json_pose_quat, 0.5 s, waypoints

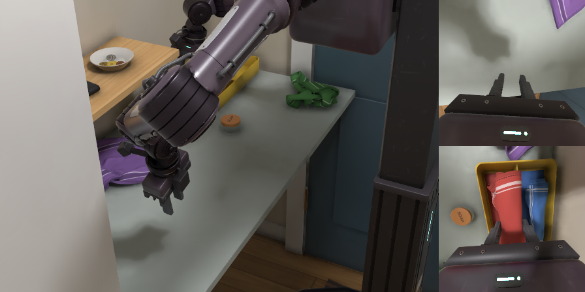R 581 -238 118, 13 12 -98, 99 0 14, 44. L 325 251 113, 8 -26 -96, -3 -97 26, 33. Base. Camera -323 1167 995, 42 -72 -55, -88 -48 -3
{"right": {"position": [0.581, -0.238, 0.118], "rotation": [0.006, 0.702, 0.707, 0.089], "gripper": 0.044}, "left": {"position": [0.325, 0.251, 0.113], "rotation": [0.131, 0.990, -0.008, 0.042], "gripper": 0.033}, "base": [0.000, 0.000, 0.000]}

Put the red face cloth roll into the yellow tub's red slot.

{"right": {"position": [0.582, -0.238, 0.116], "gripper": 0.042}, "left": {"position": [0.325, 0.252, 0.113]}}
